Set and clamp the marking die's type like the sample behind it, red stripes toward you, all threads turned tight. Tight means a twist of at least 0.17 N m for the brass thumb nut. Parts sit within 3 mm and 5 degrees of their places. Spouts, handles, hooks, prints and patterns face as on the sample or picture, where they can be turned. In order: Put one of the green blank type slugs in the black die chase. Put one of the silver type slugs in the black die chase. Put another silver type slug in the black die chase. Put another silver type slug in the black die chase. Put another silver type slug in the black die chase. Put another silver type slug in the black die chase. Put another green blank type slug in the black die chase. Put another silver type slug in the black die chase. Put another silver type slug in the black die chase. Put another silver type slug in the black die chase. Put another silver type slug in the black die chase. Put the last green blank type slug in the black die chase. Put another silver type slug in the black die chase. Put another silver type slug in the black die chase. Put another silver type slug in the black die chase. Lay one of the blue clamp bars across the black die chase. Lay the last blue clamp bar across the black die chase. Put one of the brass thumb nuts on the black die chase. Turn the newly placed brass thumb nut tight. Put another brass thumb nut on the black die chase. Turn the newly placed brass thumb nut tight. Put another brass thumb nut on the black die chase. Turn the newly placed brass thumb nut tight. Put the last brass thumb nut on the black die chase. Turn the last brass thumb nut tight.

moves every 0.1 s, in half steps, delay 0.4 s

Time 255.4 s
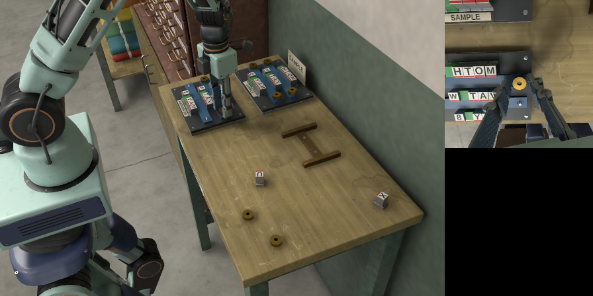C542 R484675486500600500562500421035e462543428

hold
hold
hold
R500502500500508500480
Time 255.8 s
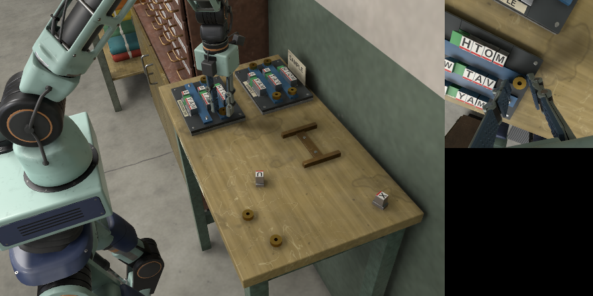C542 R484675486500600500588500453035e466546424

R500502500500524500500
R498502500500558500500
R498500500500588500500e472484528
R498500500498602500500
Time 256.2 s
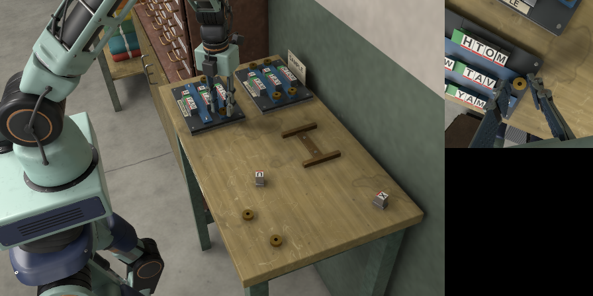C542 R484675486500600500588500453035e466546424

R498500500498606500500
R498500500498606500500
R498500500498608500500
R498502500498606500500
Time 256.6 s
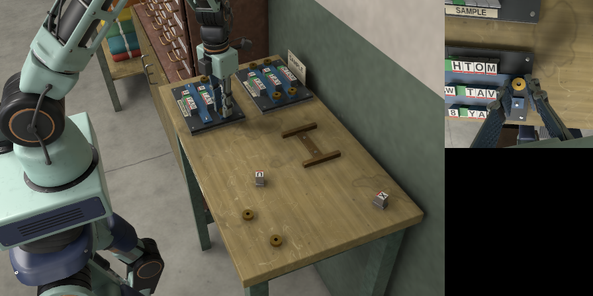C542 R484676486500600500555500417024e463544427

R498502500498608500500
R498502500498608500500
R502500500498608500500
R501500498498604500500
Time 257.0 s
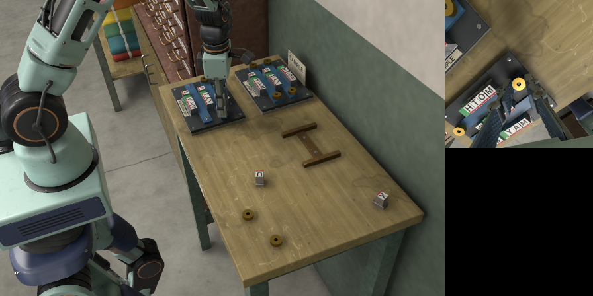C542 R484676486500600501469501405024e455540435

R501500498498608500500
R500500498498610500500
R499500496498608500500
R499500496498610500500
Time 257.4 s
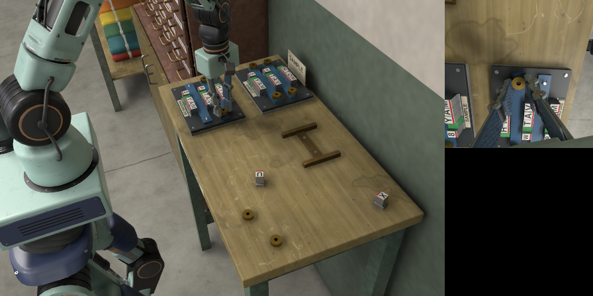C542 R484676486500600501415500447023e451539439

R498500499498610500500
R500500502498610500500e469502532
R500500502498608500500
R500500500500606500500
